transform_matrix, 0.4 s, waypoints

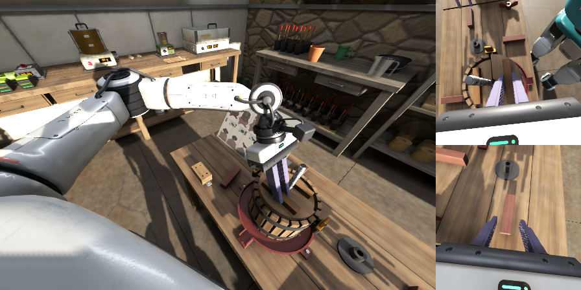R 337 -576 69, 27 51 -82, 89 -46 0, 58. L 386 -43 248, -23 -42 -88, -88 47 0, 19. Base. Camera 145 34 617, 65 30 -70, 42 -91 0
right matrix: 0.376 0.888 0.266 0.337 0.727 -0.461 0.510 -0.576 0.575 0.002 -0.818 0.069; gripper: 0.058
left matrix: -0.413 -0.882 -0.228 0.386 -0.775 0.472 -0.421 -0.043 0.479 0.003 -0.878 0.248; gripper: 0.019
base: 0.000 0.000 0.000

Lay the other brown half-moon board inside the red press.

right matrix: 0.377 0.887 0.266 0.337 0.726 -0.461 0.510 -0.576 0.575 0.001 -0.818 0.069
left matrix: -0.420 -0.880 -0.221 0.393 -0.772 0.474 -0.422 -0.048 0.477 -0.007 -0.879 0.242; gripper: 0.000
